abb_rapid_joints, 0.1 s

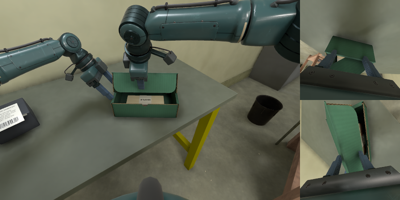R joints 109 8 -101 84 85 -78 -11, 533 29 159, 42 -1 -91, -91 3 -42, 53. L joints 87 37 -89 69 117 -73 -64, 571 152 83, -1 -53 -85, 100 -1 -1, 80. Torso joints 361. Base. Head 0 42. Camera 111 0 436, 75 0 -67, 0 -100 0
T_ROB_R: MoveAbsJ [108.7,7.7,-101.0,84.2,85.0,-78.2,-10.7], vmax, fine, tool0;
T_ROB_R: g_MoveTo 52.8;
T_ROB_L: MoveAbsJ [87.3,37.3,-88.8,68.6,117.0,-73.4,-63.7], vmax, fine, tool0;
T_ROB_L: g_MoveTo 79.9;
Set_torso [361.4];
Set_base [0.0,0.0,0.0];
Set_head [0.1,41.9];

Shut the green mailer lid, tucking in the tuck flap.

T_ROB_R: MoveAbsJ [106.8,7.3,-102.1,83.0,83.3,-76.7,-11.0], vmax, fine, tool0;
T_ROB_R: g_MoveTo 52.5;
T_ROB_L: MoveAbsJ [86.9,37.0,-89.3,68.3,116.4,-73.0,-63.5], vmax, fine, tool0;
T_ROB_L: g_MoveTo 80.0;
Set_base [0.1,0.0,0.0];
